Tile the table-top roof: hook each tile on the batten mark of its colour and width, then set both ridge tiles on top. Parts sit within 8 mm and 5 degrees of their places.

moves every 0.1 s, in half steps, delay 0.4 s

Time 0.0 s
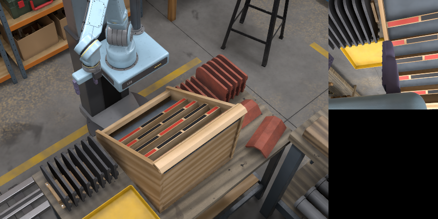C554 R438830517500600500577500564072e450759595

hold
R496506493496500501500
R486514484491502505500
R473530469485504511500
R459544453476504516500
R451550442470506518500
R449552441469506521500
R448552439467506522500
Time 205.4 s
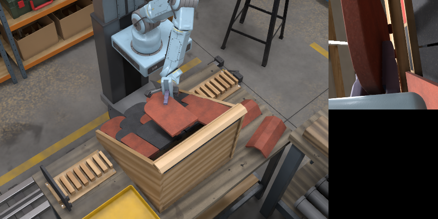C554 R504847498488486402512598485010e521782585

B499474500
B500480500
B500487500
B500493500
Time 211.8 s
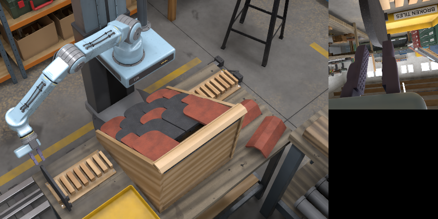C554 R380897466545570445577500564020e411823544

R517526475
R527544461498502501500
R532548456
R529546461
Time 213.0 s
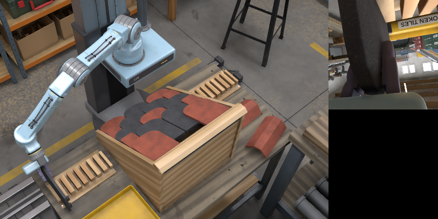C554 R388909454545570444578500563020e413838538

hold
hold
hold
hold
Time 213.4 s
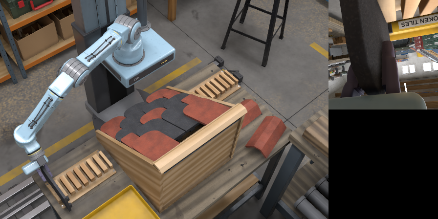C554 R388909454545570445578500563016e413838538

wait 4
R501500502
hold
hold
R498500501500500500500
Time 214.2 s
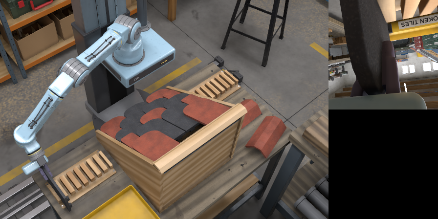C554 R388909454545570445578500563010e413838538

hold
R500496500
R500482500
R500462500
R502432499496500499500
R504414505493500498500
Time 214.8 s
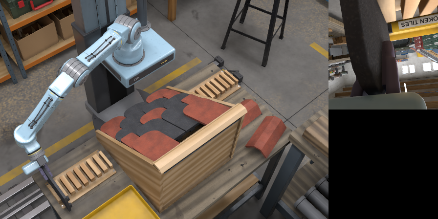C554 R388909454545570444578500563010e413838538

R514414516484500495500
R524424528474500492500
R532436538467502490500
R537444542465502491500
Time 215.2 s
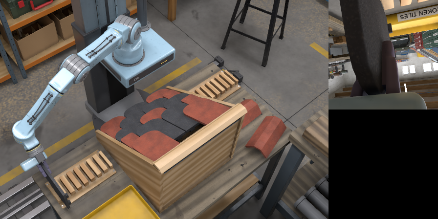C554 R388897454544570444578501563010e415829539

R547446546463502496500
R558446546465502501500
R571448544467502509500
R581452540470504516500
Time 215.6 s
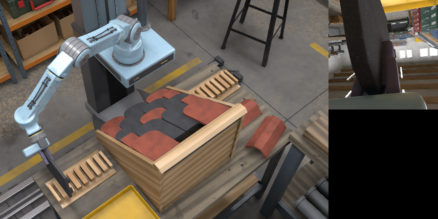C554 R394885460547556432579509561010e416815545

R590458535476506523500
R592464530479508526500
R595466527480508530500e584444525
R594466528483508531500
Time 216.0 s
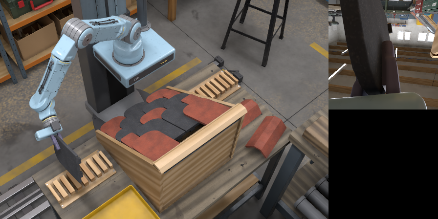C554 R409873471542538417579529553010e424794556

R593466526483508531500
R591466527482510529500
R595466527482510529500
R595466525483508531500
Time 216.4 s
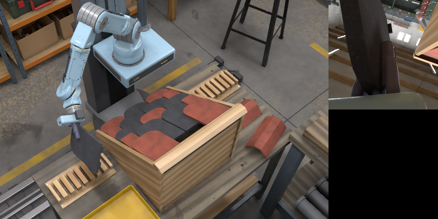C554 R427867477530535411575550544010e436784561

R593466526481508532500
R593466526480508530500
R595466525480508530500
R593468526482508529500
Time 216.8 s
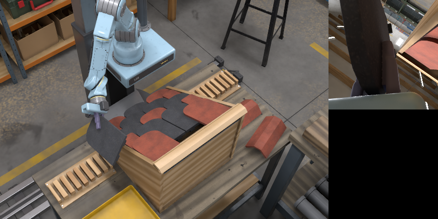C554 R447860484515530406564570532010e454775568

R595470525480510530500
R597474525480508528500
R599482524479506526500
R601488525478506524500
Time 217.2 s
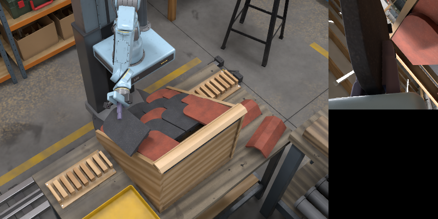C554 R470852491501519402545588517010e474770577

R602494523480506522500
R604500522479506520500
R599506520480504517500
R592512516482502515500
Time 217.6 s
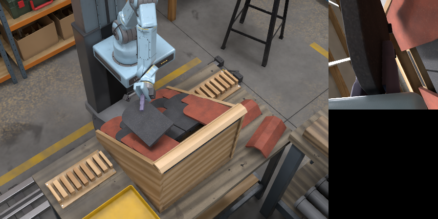C554 R490849497493504400527596502010e489772580

R564514502486502509500
R539514489
R515508489
R503500495
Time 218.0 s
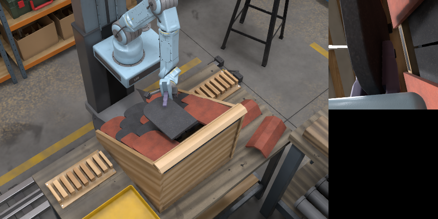C554 R510850501490491401515598490010e503777580

hold
hold
R506498492496500501500
R511498484494500500500
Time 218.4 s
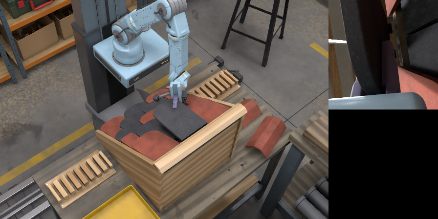C554 R517852500489487401512598486010e512783579

R516498478
R516498478496500499500
R510504486
R506514494
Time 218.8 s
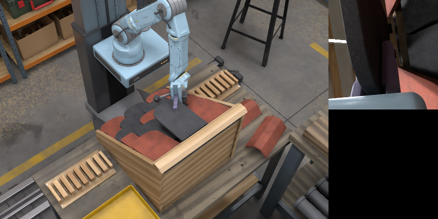C554 R518853499489487401512598486010e512783578

R500514500
R499510503
R499504503
R498500501
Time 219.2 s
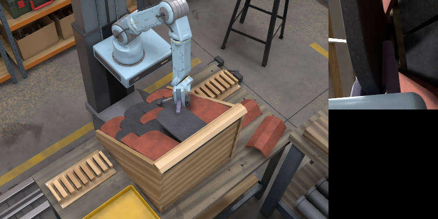C554 R521854495489486402512598484010e514786576

R498500501
hold
R499500503501500502510
R499500503501502502509
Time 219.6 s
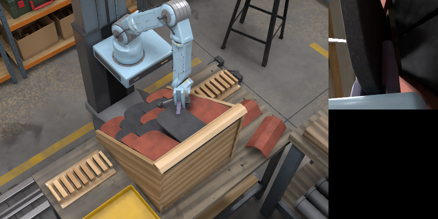C554 R521856495489485402512598484010e516788575

hold
hold
R497500503501500502500
R491508509503500503500
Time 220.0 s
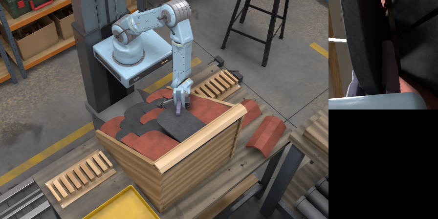C554 R521856495489485402512598484019e516788575

R483520518508500506500
R480532528513500508500e494498496
R475538534514500510500
R473538534514500510500
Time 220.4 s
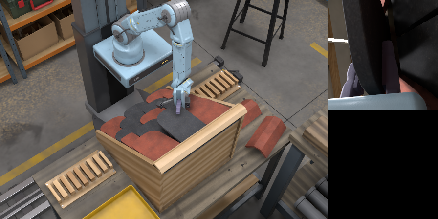C554 R520857496489486402511598485020e516789575

R473538534514500510500
R475534534511500507500
R477528533
R485506532503504501500
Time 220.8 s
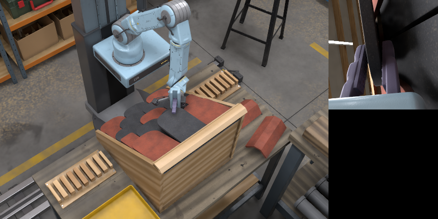C554 R516864501490493401505600493020e516789574

R491482530504508501500
R497470528504508501500
R499472523504508501500
R502482512504504501500
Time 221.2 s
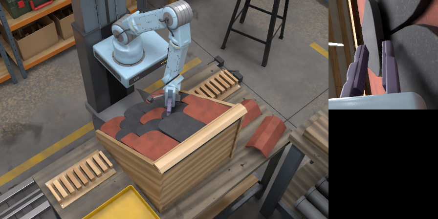C554 R510870509489499401500600499020e518790575

hold
hold
hold
B500501500
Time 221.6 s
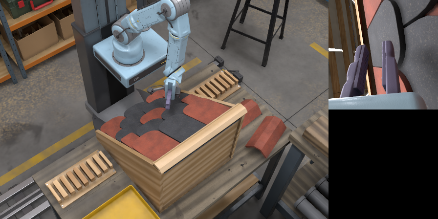C554 R510864514484502401500600502020e516784580

B500507500
B500519500
B501533500
B501545500
B500554500
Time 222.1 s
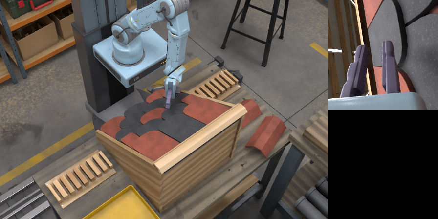C554 R510864514484503401500600503020e515783582

B500559501
B501560501
B501556500
B501551500
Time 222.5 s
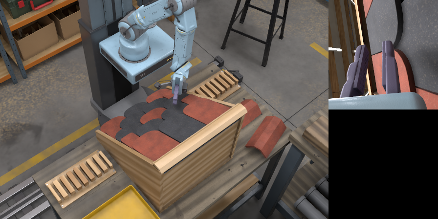C554 R520864521484503401500600503020e524783589

B501542500
B500532500
B500519500
hold
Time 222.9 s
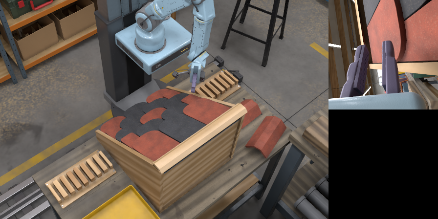C554 R540864538484503401500600503020e544783605

hold
hold
hold
hold
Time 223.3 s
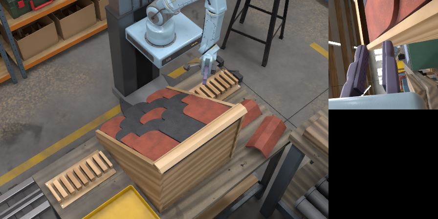C554 R552864547484502401500600503020e556783614

hold
R514512504502504499500
R531526511504508501500
R557544519509514501500
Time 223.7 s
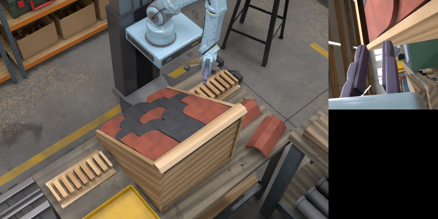C554 R551864547484503401500600503020e555783614

R573556524511518501500
R585562528511518501500
R587562532511518501500e559552512
R587558532511516501500
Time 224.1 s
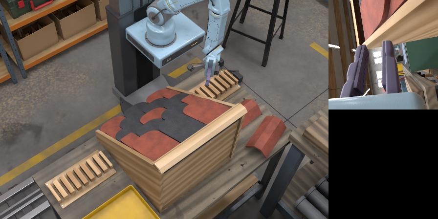C554 R555868548480505402500600505020e559785615

R591558533509516501500
R589556534509514501500
R592556535509512501500
R589556534509512501500e546566512
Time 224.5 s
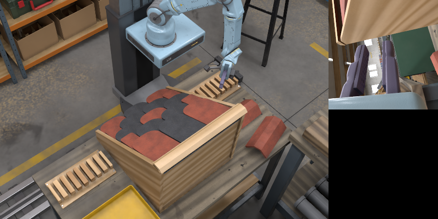C554 R573881555467513406501599513020e572795618

R589558534508512499506e544570511
R586558530506512500500e542576513
R586560530506512500511
R585564528506510500500
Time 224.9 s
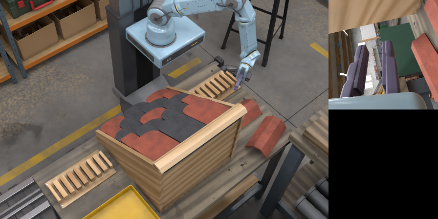C554 R593893563458518411501598519020e584808623

R581562528506508500504
R562548522504506501500
R540534514502504499500
R519516506
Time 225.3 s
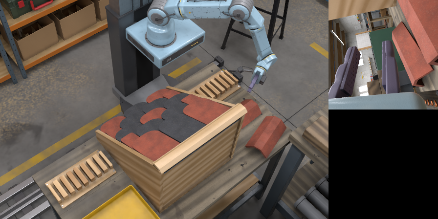C554 R612906570449523417503597525033e593825625

R507504502
R502498499500500500500
hold
hold
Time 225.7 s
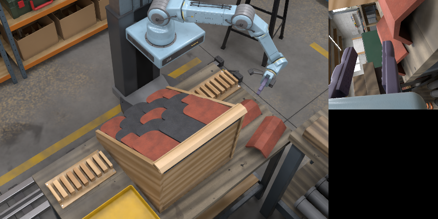C554 R624916574446525420504596527036e599841629

hold
hold
R499500498
hold
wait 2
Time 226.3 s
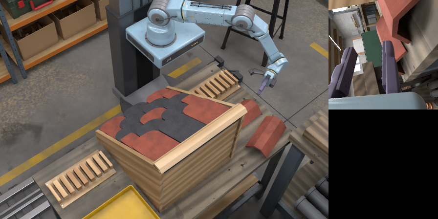C554 R624916574446525420504596527036e599842629

R497512499
R494528496502500499500
R489544491
R484552484
R476542472
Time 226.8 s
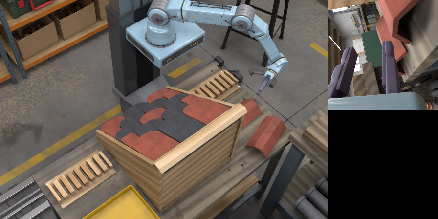C554 R624917574446525420504596527036e599843629

R470522460
R466508454
R468506456
R475502462
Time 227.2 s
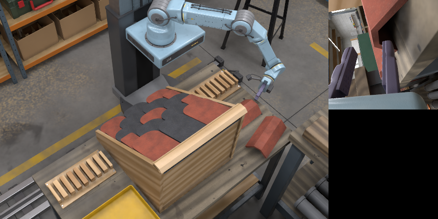C554 R621925571446525420504596528036e599848627

R482500472499500498497
R489492485499500496500
R494482494496502493492
R495470497492504488500
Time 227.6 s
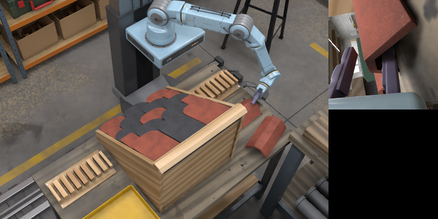C554 R614928562446525420504596528036e597849620

R494462496491504486493
R494456494491504486500
R491456492492504488494
R491462492493504492500
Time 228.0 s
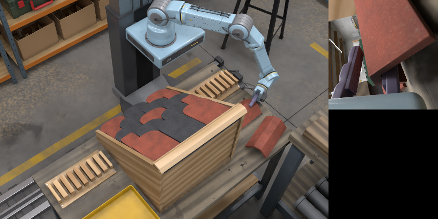C554 R612924559446526420510596524027e596845618

R492470494496502495500
R495482497
R497492499499500498500
hold
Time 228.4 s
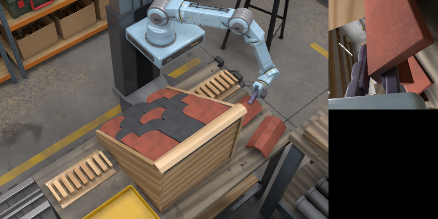C554 R610916557446526420518597519015e594838618

R500500500500500500485
hold
hold
hold
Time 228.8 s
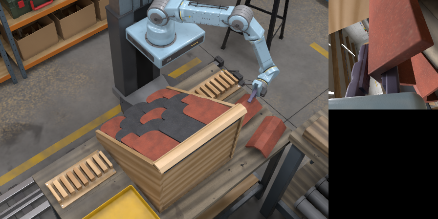C554 R610913556446526420521596517015e593834618

hold
hold
R503480501
R503458503
